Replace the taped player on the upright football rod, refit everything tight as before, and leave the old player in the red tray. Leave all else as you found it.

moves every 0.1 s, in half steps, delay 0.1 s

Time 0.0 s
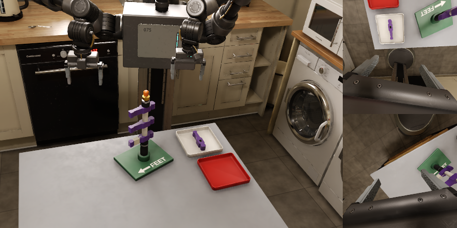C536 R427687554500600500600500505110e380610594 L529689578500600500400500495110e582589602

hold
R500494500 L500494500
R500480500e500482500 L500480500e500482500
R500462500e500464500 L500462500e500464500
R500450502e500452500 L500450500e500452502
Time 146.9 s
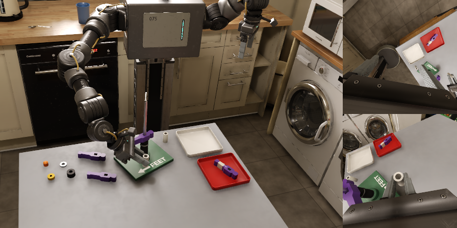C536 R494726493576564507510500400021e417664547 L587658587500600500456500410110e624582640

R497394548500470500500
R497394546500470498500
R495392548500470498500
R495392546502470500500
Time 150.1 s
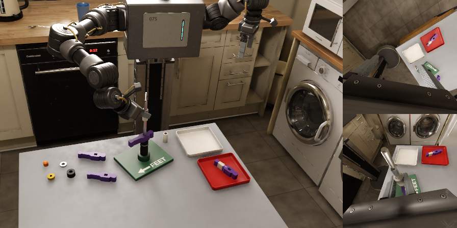C536 R490704529559563550565500424021e411640548 L587658587500600500456500410110e624582640

R500574500
R500564500
R500546502
R500528502
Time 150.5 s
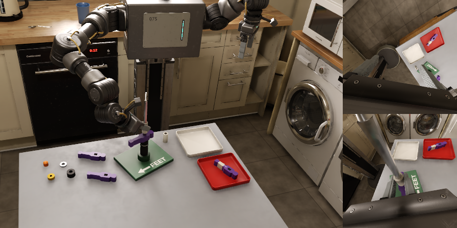C536 R490719529559564550564500424021e413649547 L587658587500600500456500410110e624582640

R500512500
hold
hold
hold
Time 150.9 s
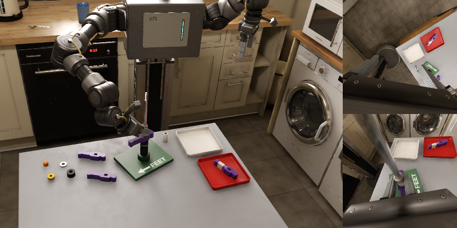C536 R490721529559564550564500423021e414651547 L587658587500600500456500410110e624582640

R500502500500500500529
hold
hold
hold
hold
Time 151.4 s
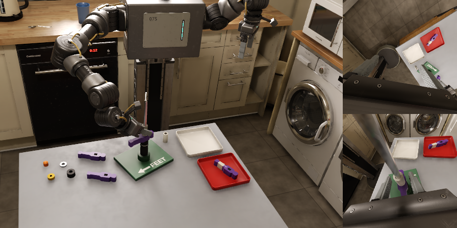C536 R490722529559563550564500424050e414651547 L587658587500600500456500410110e624582640

hold
R500500500
R498498500
R486486489
R472470478
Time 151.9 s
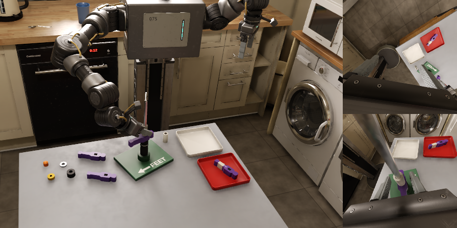C536 R490721529559564550564500424050e414651547 L587658587500600500456500410110e624582640

R453462469500502500500
R437466466500508500500
R422498479500520502500
R413534498500530502500
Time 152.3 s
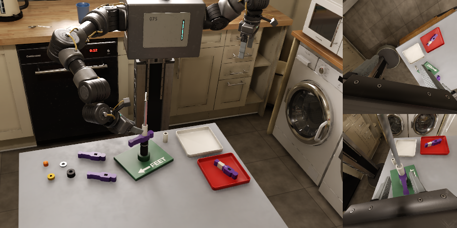C536 R480715522561564547561500421050e411645548 L588658587500600500456500410110e624582640

R409556509500536500500
R406560511500538500500
R408560511500538500500
R410560512500538500500
